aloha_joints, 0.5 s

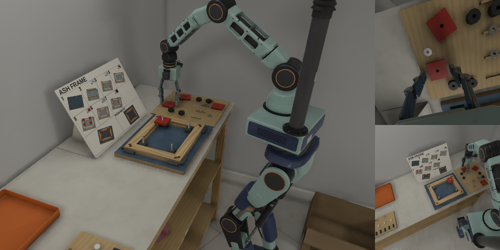R joints -10 50 -12 84 12 48 -112, 604 21 33, 0 0 -100, -96 -28 0, 72. Torso joints 403. Base. Camera -371 1191 772, 51 -70 -50, -80 -61 4
[-0.179, 0.877, -0.213, 1.458, 0.216, 0.833, -1.957, 0.52, 0.403, 0.000, 0.000, 0.000]

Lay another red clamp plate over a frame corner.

[-0.175, 0.893, -0.208, 1.457, 0.217, 0.816, -1.958, 0.35, 0.403, 0.000, 0.000, 0.000]
